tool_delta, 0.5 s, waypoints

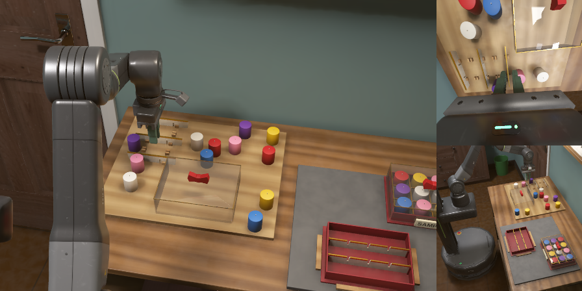R -165 948 1053, 1 100 0, -17 0 -98, 13. Base. Camera 1066, 0 68 73, 100 -1 0

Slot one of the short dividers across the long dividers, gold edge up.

R476492534501500500500 B500500500
